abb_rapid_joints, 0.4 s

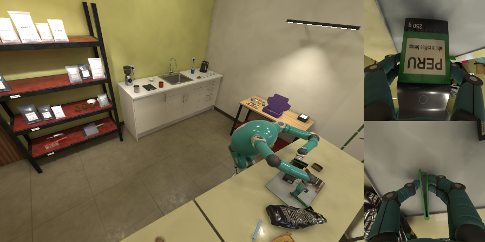R joints 134 81 -109 98 -72 74 140, 542 -304 37, 0 0 -100, 20 98 0, 12, tips 0 -16 145, 12 14 147, -12 14 147. L joints 117 45 -77 116 -112 39 119, 444 -164 91, 17 -76 -63, 98 20 3, 76, tips 0 47 146, 12 -46 146, -12 -46 146. Torso joints 341. Base. Camera 403 -1550 1227, -59 55 -59, 63 77 8
T_ROB_R: MoveAbsJ [134.5,80.8,-109.5,97.8,-72.3,73.7,140.3], vmax, fine, tool0;
T_ROB_R: g_MoveTo 12.2;
T_ROB_R: Set_thumb [0.0,-15.7,145.5];
T_ROB_R: Set_index [11.5,13.5,147.0];
T_ROB_R: Set_middle [-11.5,13.6,146.8];
T_ROB_L: MoveAbsJ [116.7,45.1,-77.3,116.2,-112.4,39.4,119.4], vmax, fine, tool0;
T_ROB_L: g_MoveTo 76.4;
T_ROB_L: Set_thumb [0.0,47.4,145.6];
T_ROB_L: Set_index [11.5,-45.9,146.4];
T_ROB_L: Set_middle [-11.5,-46.2,146.3];
Set_torso [340.5];
Set_base [0.0,0.0,0.0];

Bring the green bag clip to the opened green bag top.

T_ROB_R: MoveAbsJ [142.4,82.5,-107.6,97.2,-69.1,82.4,139.6], vmax, fine, tool0;
T_ROB_R: g_MoveTo 0.0;
T_ROB_R: Set_thumb [0.0,-9.9,143.3];
T_ROB_R: Set_index [11.5,8.7,145.4];
T_ROB_R: Set_middle [-11.5,8.8,145.0];
T_ROB_L: MoveAbsJ [116.5,44.8,-77.6,115.7,-112.3,39.4,119.2], vmax, fine, tool0;
T_ROB_L: g_MoveTo 61.5;
T_ROB_L: Set_thumb [0.0,35.4,145.1];
T_ROB_L: Set_index [11.5,-35.8,146.0];
T_ROB_L: Set_middle [-11.5,-35.9,146.0];
